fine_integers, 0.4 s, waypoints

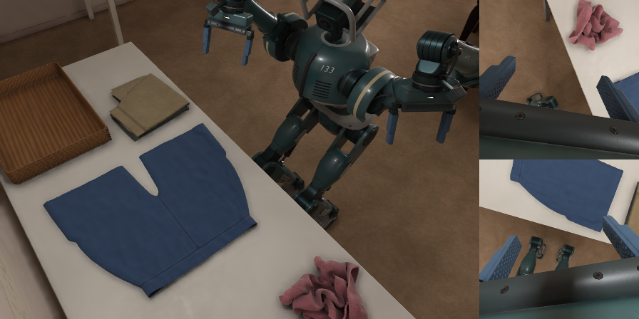R 463 -46 1226, 28 14 -95, 46 -89 1, 110. L 305 477 1226, 22 30 -93, 81 -59 0, 110. Base. Camera 1025 701 1886, -41 -49 -77, -78 62 2
46331,-4605,122588,-29459,-7195,-4822,11000,30487,47654,122553,-26029,-13288,-5042,11000,0,0,0

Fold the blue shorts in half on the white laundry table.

46336,-4608,122584,-29460,-7193,-4821,11000,29681,54942,114469,-30123,-13286,-5093,11000,27,3,2
